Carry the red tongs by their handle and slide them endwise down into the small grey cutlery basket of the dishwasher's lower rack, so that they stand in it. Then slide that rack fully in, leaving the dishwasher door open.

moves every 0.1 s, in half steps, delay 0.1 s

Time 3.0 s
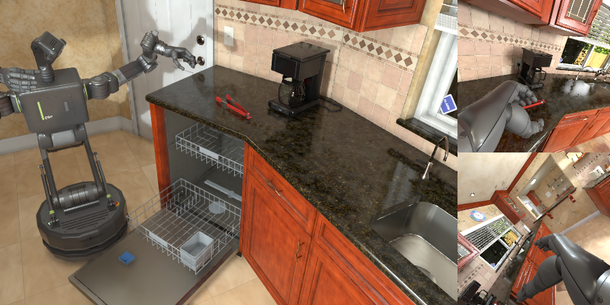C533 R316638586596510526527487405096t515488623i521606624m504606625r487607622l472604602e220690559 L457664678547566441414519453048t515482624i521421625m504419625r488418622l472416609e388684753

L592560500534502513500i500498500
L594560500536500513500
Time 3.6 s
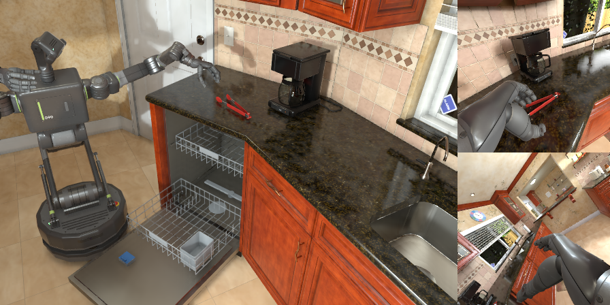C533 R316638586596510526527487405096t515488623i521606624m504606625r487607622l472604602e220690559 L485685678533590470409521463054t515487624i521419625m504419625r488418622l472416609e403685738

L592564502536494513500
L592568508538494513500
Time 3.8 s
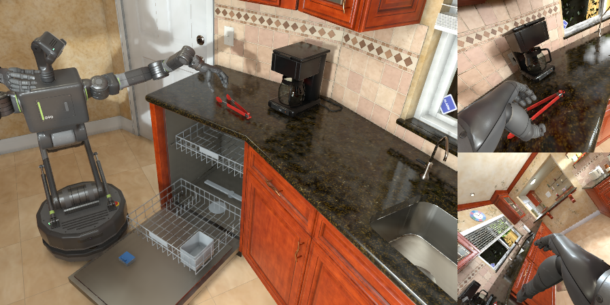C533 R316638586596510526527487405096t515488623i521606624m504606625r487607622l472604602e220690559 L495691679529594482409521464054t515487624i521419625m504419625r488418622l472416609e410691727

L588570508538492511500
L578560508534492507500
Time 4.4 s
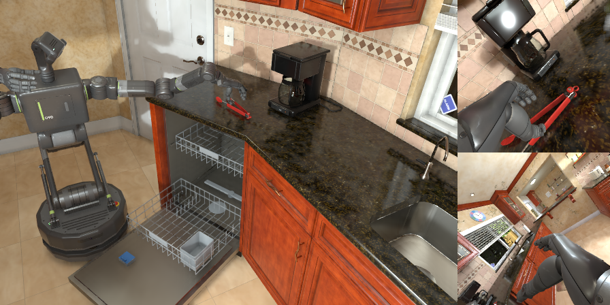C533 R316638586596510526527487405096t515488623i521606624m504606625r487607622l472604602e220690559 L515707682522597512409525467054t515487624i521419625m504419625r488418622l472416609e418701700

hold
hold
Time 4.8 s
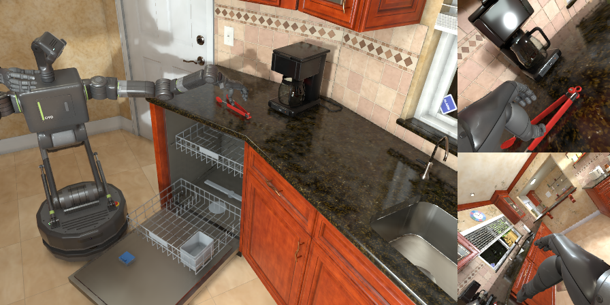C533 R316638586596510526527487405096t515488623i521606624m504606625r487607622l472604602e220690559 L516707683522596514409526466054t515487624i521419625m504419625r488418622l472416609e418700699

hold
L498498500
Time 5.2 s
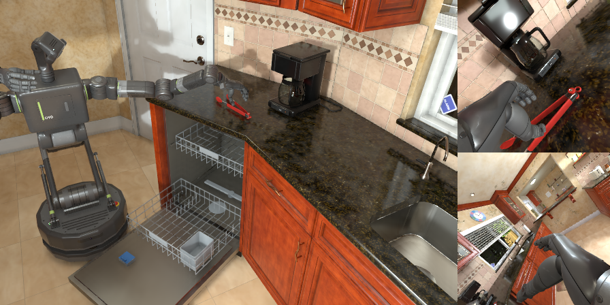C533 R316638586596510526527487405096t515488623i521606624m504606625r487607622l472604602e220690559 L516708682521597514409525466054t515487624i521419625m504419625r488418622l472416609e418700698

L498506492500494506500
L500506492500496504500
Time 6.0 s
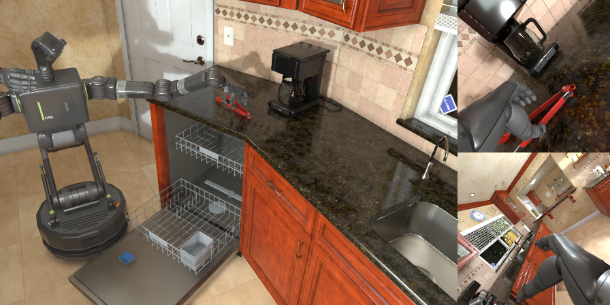C533 R316638586596510526527487405096t515488623i521606624m504606625r487607622l472604602e220690559 L516712680515598515410520461050t515485624i521421625m504420625r488420622l472419609e418699691

L496508502t500499500i500501500m500500501
L498508500t500503500m500502500
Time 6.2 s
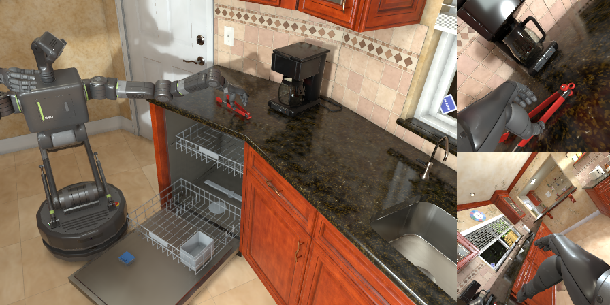C533 R316638586596510526527487405096t515488623i521606624m504606625r487607622l472604602e220690559 L516714680515598515410520461042t515479624i521424626m504421625r488421622l472419609e418699692

L498508502t500506500m500501500
L498506500
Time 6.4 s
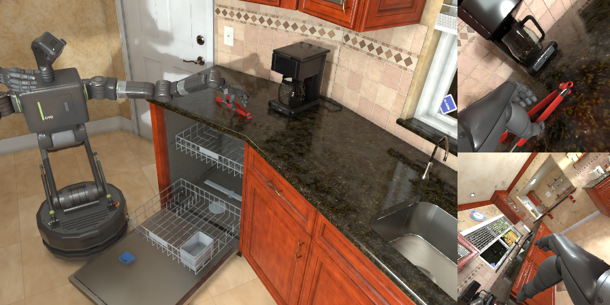C533 R316638586596510526527487405096t515488623i521606624m504606625r487607622l472604602e220690559 L516715680515598515410520461047t515484624i521422626m504421625r488421622l472419609e418700692

L496506502
L496506500
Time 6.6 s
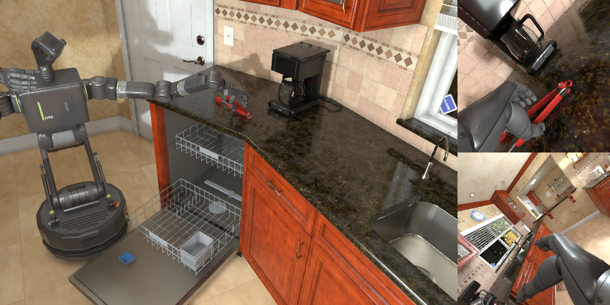C533 R316638586596510526527487405096t515488623i521606624m504606625r487607622l472604602e220690559 L516716680515598515410520461048t515485624i521422626m504422625r488421622l472419609e418701692

L496506502
L496506500
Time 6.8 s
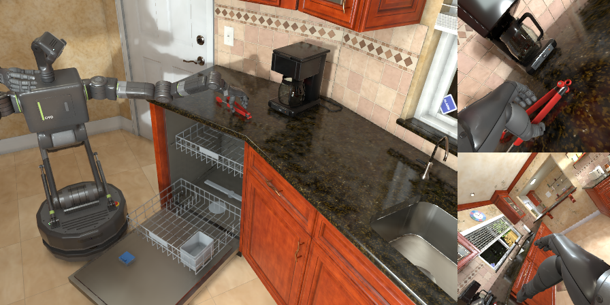C533 R316638586596510526527487405096t515488623i521606624m504606625r487607622l472604602e220690559 L516717680515598515410520461049t515485624i521422626m504422625r488421622l472419609e418701693

L496506502
L498496502
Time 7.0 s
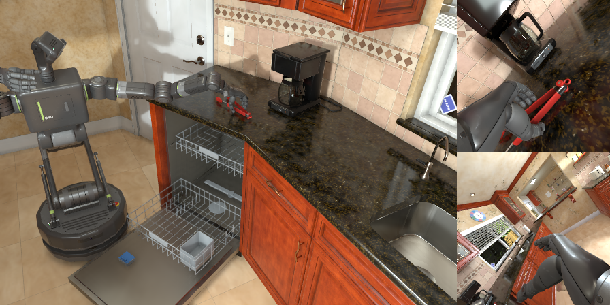C533 R316638586596510526527487405096t515488623i521606624m504606625r487607622l472604602e220690559 L516717680515598515410520461047t515484624i521422625m504422625r488421622l472419609e418702693

Lt500501501
hold
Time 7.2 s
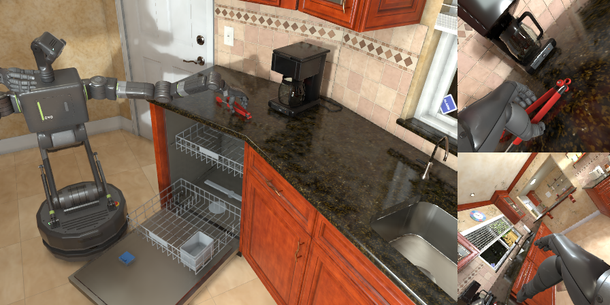C533 R317638586596510526527487405096t515488623i521606624m504606625r487607622l472604602e220690559 L516717680515598515410519461048t515485624i521422626m504422625r488421622l472419609e418701692

hold
hold
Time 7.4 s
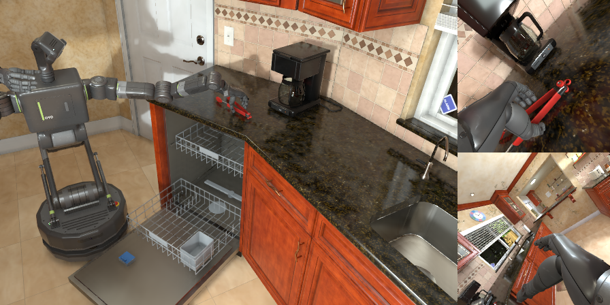C533 R317638586596510526527487405096t515488623i521606624m504606625r487607622l472604602e220690559 L516717680515598515410520461048t515485625i521422626m504422625r488421622l472419609e418701693

hold
Lt499499500i500501500r500503500l500502500
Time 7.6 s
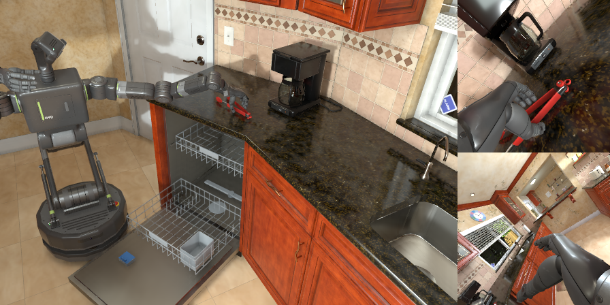C533 R316638586596510526527487405096t515488623i521606624m504606625r487607622l472604602e220690559 L516717680515598515410520461048t515485625i521422625m504422625r488421622l472419609e418701693

Lt500492499i500504500m500502500r500507500l500506500
L498496500t501479496i500511498m500505499r500506500
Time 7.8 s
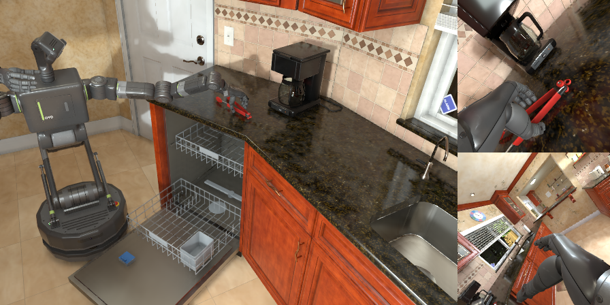C533 R316638586596510526527487405096t515488623i521606624m504606625r487607622l472604602e220690559 L516717680515598515410520461045t515483625i521423626m504422625r488424622l472422609e418701693

Lt503465489i499519496m500510498r500505500l500504500
L496494500500500500500t504462484i499521494m500512497r500503500l500503500
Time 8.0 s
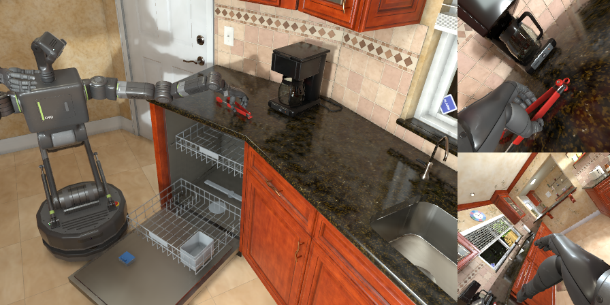C533 R317638586596510526527487405096t515488623i521606624m504606625r487607622l472604602e220690559 L517717680515598515410520461027t516469622i521428625m504427624r488427622l472425609e418701692

Lt503472488i499521494
L496490502t502481492i500523492m500510498r500507500l500507500
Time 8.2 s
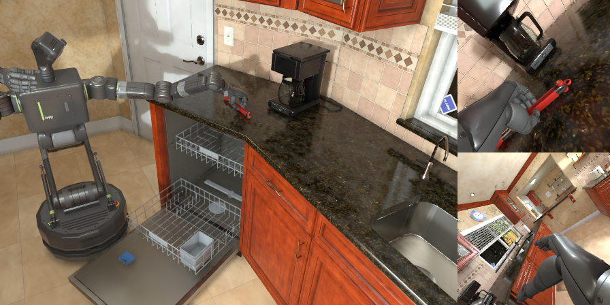C533 R317638586596510526527487405096t515488623i521606624m504606625r487607622l472604602e220690559 L516717680514598515410519461008t516455617i520433624m504432623r488429622l472427609e418701692

L494484502t501491498i500520494m500508499r500507500l500507500
L488470502t500494499i500518495r500507500l500507500
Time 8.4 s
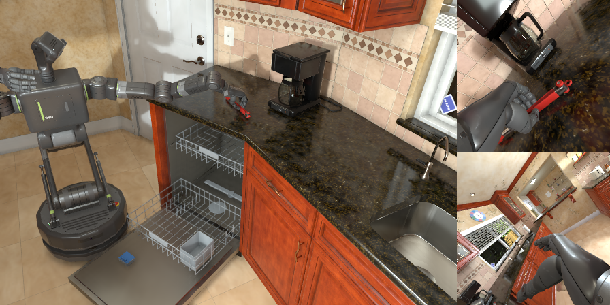C533 R316638586596510526527487405096t515488623i521606624m504606625r487607622l472604602e220690559 L516716680514598515410519461008t516458620i521436624m504435623r488434622l472432609e418701692

L482456500t501488496i499517495m500506499r500505500l500505500
L470442503t501482493i499516495r500504500l500504500
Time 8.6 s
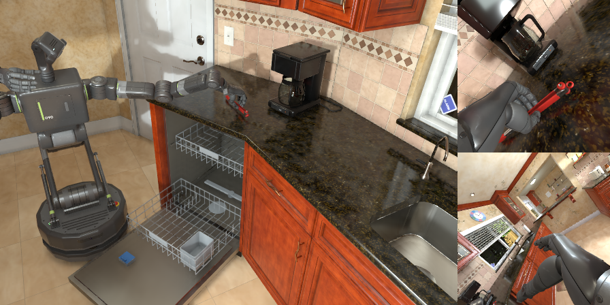C533 R317638586596510526527487405096t515488623i521606624m504606625r487607622l472604602e220690559 L515712680514598515410519461009t516461621i521439624m504437623r488437622l472435609e418700693

L460436503t502476489i499516494m500505499
L458444505t503473486i499518492m501507497
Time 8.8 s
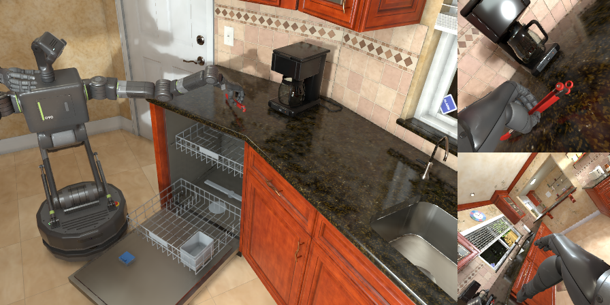C533 R316638586596510526527487405096t515488623i521606624m504606625r487607622l472604602e220690559 L511706680515598515410520461008t515461622i521439624m504437624r488439622l472437609e418699695

L462458503t504472485i499520491m501508496
L474476503t504471485i499522491m501511496r500502500l501502500
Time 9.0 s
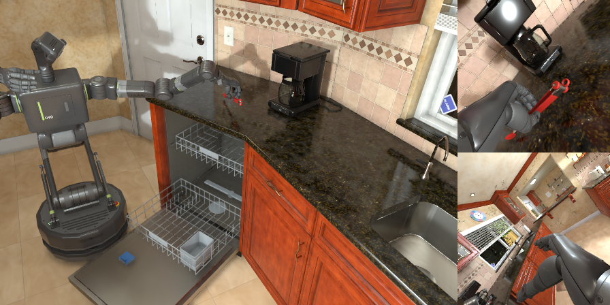C533 R316638586596510526527487405096t515488623i521606624m504606625r487607622l472604602e220690559 L507701681515598515410520461008t515460621i520438624m504437624r488439622l472437609e418699697

Li500523491m500511496
L496496500i502524490r500502500l500503500
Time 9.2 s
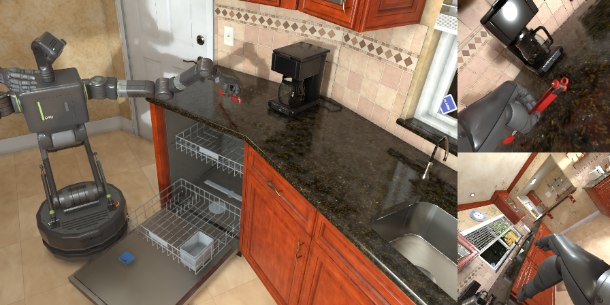C533 R316638586596510526527487405096t515488623i521606624m504606625r487607622l472604602e220690559 L506701681515598515410520461007t515460622i517438624m504439624r488441622l473439609e418699697

Lt504470484i503525490m500510496r500502500
hold
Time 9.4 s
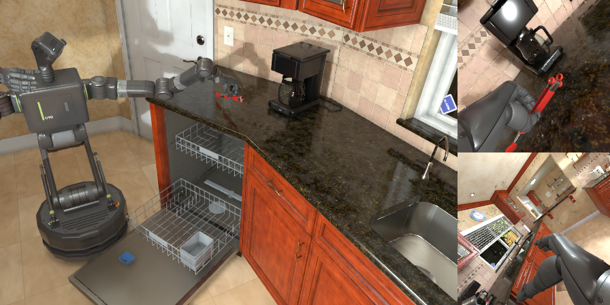C533 R317638586596510526527487405096t515488623i521606624m504606625r487607622l472604602e220690559 L506701681514598515410519461006t516460622i517438625m504439624r488442622l472440609e418699697

hold
Lt501471484
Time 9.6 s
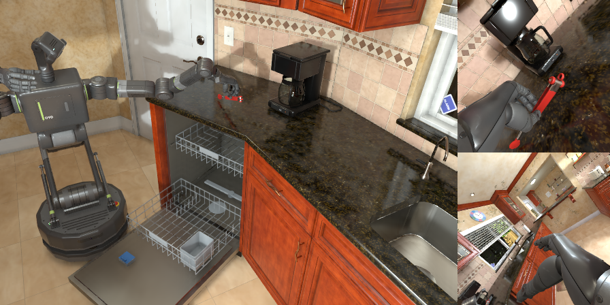C533 R316638586596510526527487405096t515488623i521606624m504606625r487607622l472604602e220690559 L506700681514598515410519461005t518459622i523438626m504440623r488443622l472441609e418699697

L496494500
L496492500
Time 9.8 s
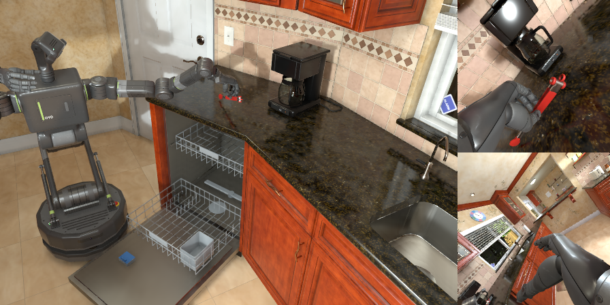C533 R316638586596510526527487405096t515488623i521606624m504606625r487607622l472604602e220690559 L506700681514598515410519461005t518459622i524438626m504440623r488443622l472441609e418699697

hold
L496496502
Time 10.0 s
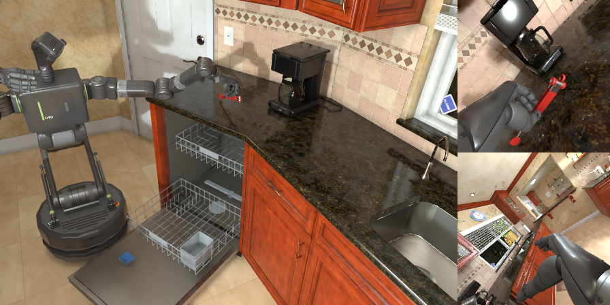C533 R316638586596510526527487405096t515488623i521606624m504606625r487607622l472604602e220690559 L506700681514598515410519461006t517459622i524438626m504440624r488443622l472441609e418699697

Lt500472485i496525488
L496496502
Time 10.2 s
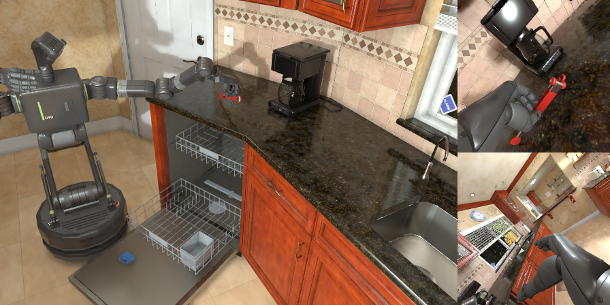C533 R316638586596510526527487405096t515488623i521606624m504606625r487607622l472604602e220690559 L506700681514598515410519461006t517459622i524438626m504440624r488443622l472441609e418699697

L500492496498502498500
L506482482496508494500
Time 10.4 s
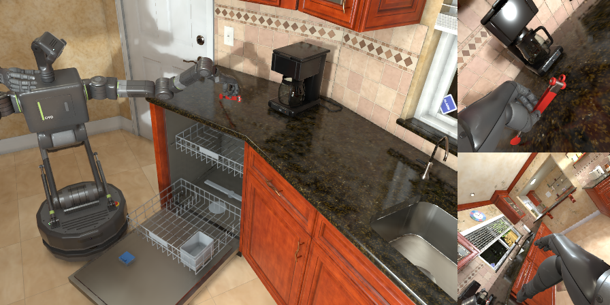C533 R316638586596510526527487405096t515488623i521606624m504606625r487607622l472604602e220690559 L506700680515598515410520461006t517459622i523438626m504440624r488443622l472441609e418699697

L511470464494516488500
L517458444492524482500
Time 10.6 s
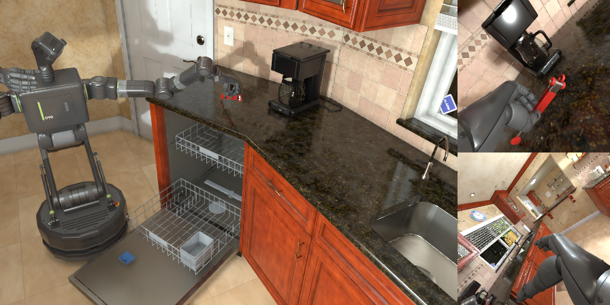C533 R317638586596510526527487405096t515488623i521606624m504606625r487607622l472604602e220690559 L508698677519597512409522465006t517459622i523438626m504440624r488443622l472441609e418698696

L518448430490528478500t501473486i497526488m501510495
L518442424489530476500
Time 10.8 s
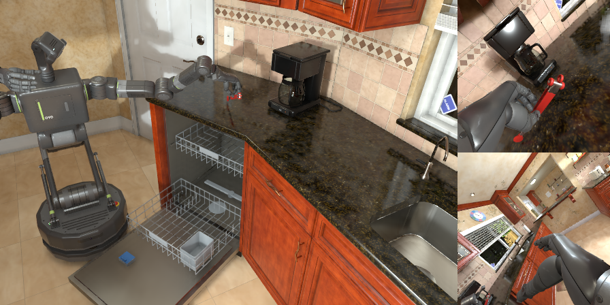C533 R317638586596510526527487405096t515488623i521606624m504606625r487607622l472604602e220690559 L510693670527596507408527474006t515459622i522438625m504439624r488443622l472441609e418698693

L514440424487532476500
L510442424487532476500
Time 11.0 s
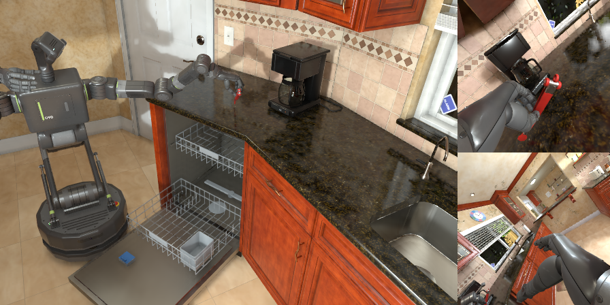C533 R316638585596510526527487405096t515488623i521606624m504606625r487607622l472604602e220690559 L513687661535594499408534483006t514459622i520438625m504439624r488443622l472441609e419697690

L504442424487532476500
L500446422490532478500
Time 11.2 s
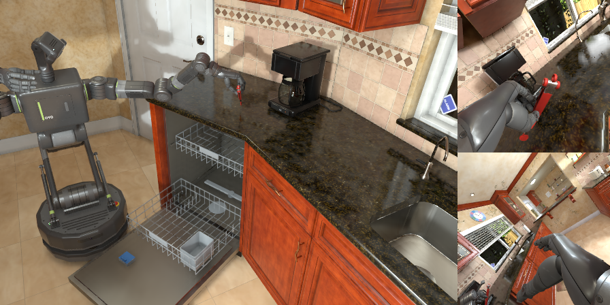C533 R316638586596510526527487405096t515488623i521606624m504606625r487607622l472604602e220690559 L514681653542591491409541491006t514459622i520438625m504439624r488443622l472441609e418696688

L496448422490532478500e500494484
L492450420488532478500
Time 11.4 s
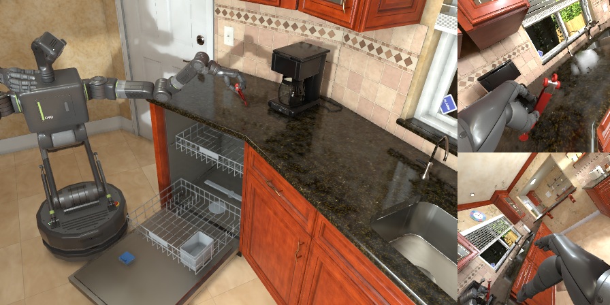C533 R316638586596510526527487405096t515488623i521606624m504606625r487607622l472604602e220690559 L514676644547587483412547500006t514459622i520438625m504439624r488443622l472441609e418696686

L486454420488532478500t505473486m501511494
L482458420488532478500
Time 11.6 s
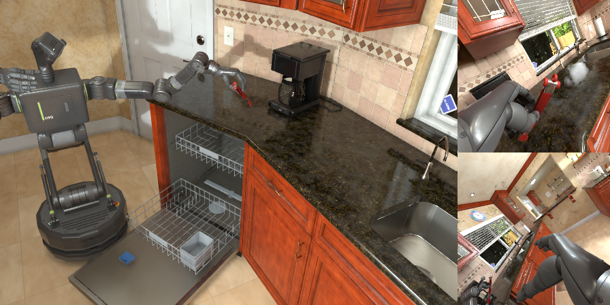C533 R316638586596510526527487405096t515488623i521606624m504606625r487607622l472604602e220690559 L513672636550582474416554508006t514459622i520438625m504439624r488443622l472441609e418696684

L478464420488532480500
L476470419486534482500
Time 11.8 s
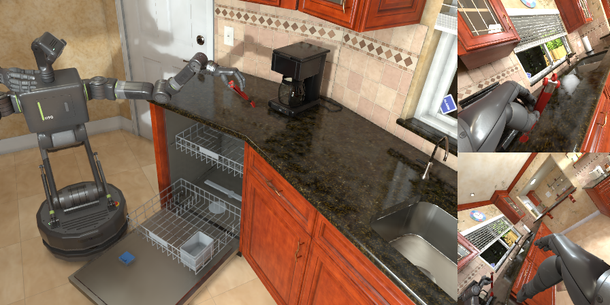C533 R316638586596510526527487405096t515488623i521606624m504606625r487607622l472604602e220690559 L512668627552577464421560515006t514459622i520438625m505440624r488443622l472441609e418696682

L472478419486534482500
L466486419484534484500
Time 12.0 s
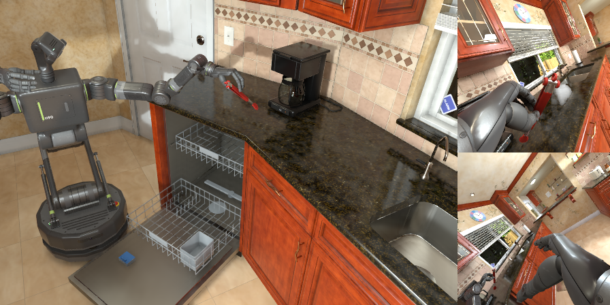C533 R316638586596510526527487405096t515488623i521606624m504606625r487607622l472604602e220690559 L509666618552572454427566521006t514459622i520438625m505440624r488443622l472441609e418698680

L464494423484534486500
L460502423484536486500t505474487m500511494
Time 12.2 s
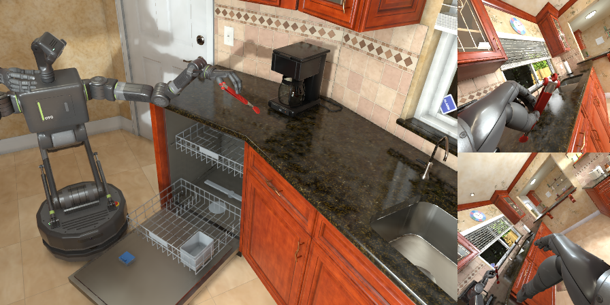C533 R316638586596510526527487405096t515488623i521606624m504606625r487607622l472604602e220690559 L506665609549567444433570525006t515459622i520438625m505440624r488443622l472441609e418700679

L456512425482534488500
L452522429480534490500
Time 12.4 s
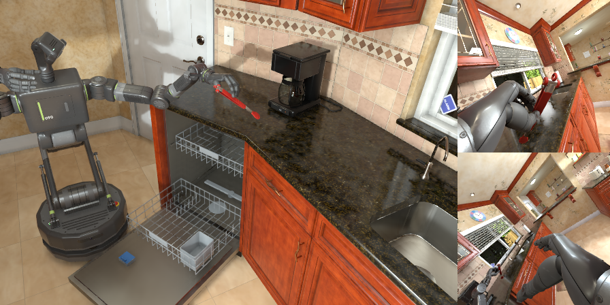C533 R316638586596510526527487405096t515488623i521606624m504606625r487607622l472604602e220690559 L502666601544561435440574529006t515460622i520438625m504441623r488443622l472441609e417703677

L451532433480534492500
L451542441478534494500
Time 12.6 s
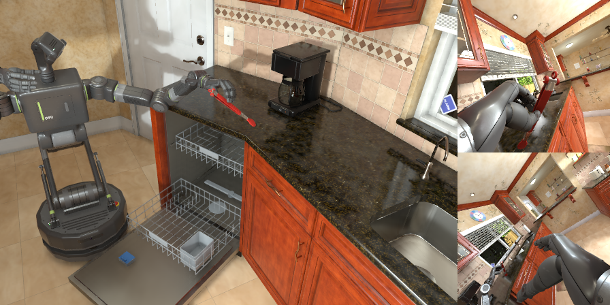C533 R316638586596510526527487405096t515488623i521606624m504606625r487607622l472604602e220690559 L497670594537555425445578530005t516460622i520438625m504441623r488443622l472441609e417708677

L447552447476534497500
L445560453476532499500
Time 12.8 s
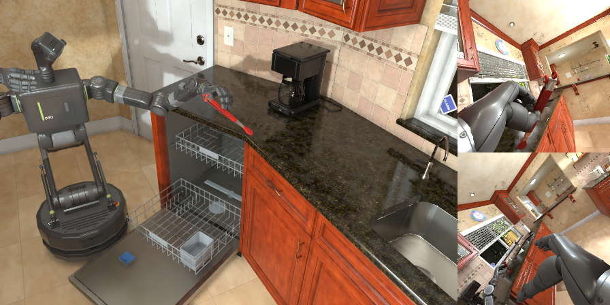C533 R316638586596510526527487405096t515488623i521606624m504606625r487607622l472604602e220690559 L491675588529548417450581530005t516460622i520438625m504441623r488443622l472441609e415714676

L445568463474530501500t502473487i500526488
L445576475470528505500
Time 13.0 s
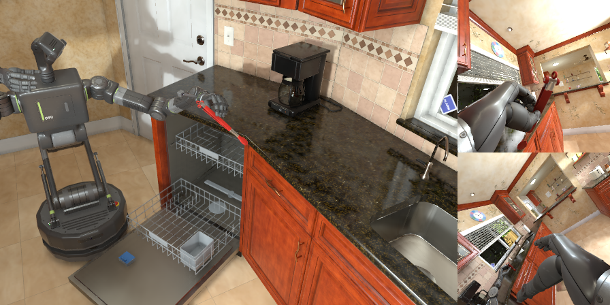C533 R316638586596510526527487405096t515488623i521606624m504606625r487607622l472604602e220690559 L486682583520541411453584528006t516460622i520438625m504441623r488443622l472441609e413721675

L448582487468524509500
L452590499466518511500
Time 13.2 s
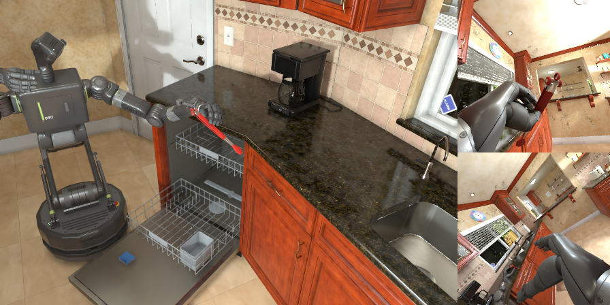C533 R316638586596510526527487405096t515488623i521606624m504606625r487607622l472604602e220690559 L480690581511531406452585522006t516461623i522439625m504441623r488443622l472441609e409730673

L454598511466514515500
L460604521466508521500
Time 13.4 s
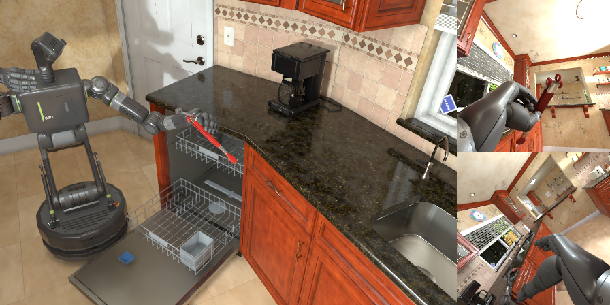C533 R316638586596510526527487405096t515488623i521606624m504606625r487607622l472604602e220690559 L476700582505520402449585514006t516461623i522439625m504441623r488443622l472441609e402741671

L469606529471500525500
L475612535475494529500e420580494
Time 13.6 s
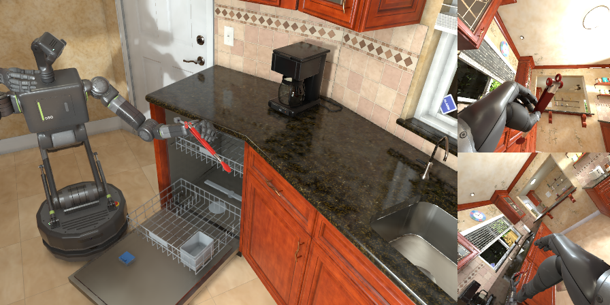C533 R316638586596510526527487405096t515488623i521606624m504606625r487607622l472604602e220690559 L473711585504510401442581506006t516461623i522439625m504441623r488443622l472441609e395750670

L481610534479488530500e424568498
L485606530485486532500
